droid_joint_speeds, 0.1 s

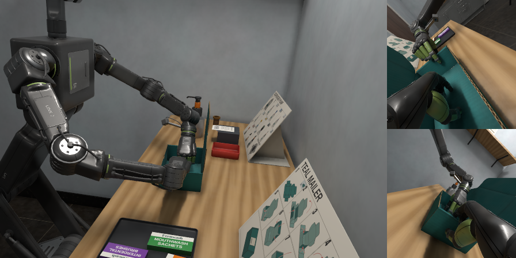R joints 45 33 -55 62 127 -67 -95, 495 -95 850, -1 54 -84, -2 84 55, 5, tips 15 35 122, 18 63 125, 6 47 65, -11 43 56, -22 42 51. L joints 57 26 -74 73 91 -56 -52, 497 41 817, 0 -1 -100, -7 100 -1, 27, tips 17 -16 124, 15 -74 124, 6 -43 73, -10 -40 65, -22 -39 59. Torso joints 458. Base. Camera 634 -1111 1394, -8 94 -32, 99 12 8

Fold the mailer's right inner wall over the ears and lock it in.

[-0.14, 0.02, 0.15, 0.01, 0.14, 0.02, -0.12, 1.00, 0.008, -0.012, 0.012, 0.004, -0.010, 0.002, 0.000, 0.000, 0.000, 0.000, 0.000, 0.000, 0.000, 0.000, 0.000, 0.00, 0.00, 0.00, 0.00, 0.00, 0.00, 0.00, 0.71, 0.000, 0.000, 0.000, 0.000, 0.000, 0.000, 0.000, 0.000, 0.000, 0.000, 0.000, 0.000, 0.000, 0.000, 0.000, 0.000, 0.000, 0.000, 0.00]
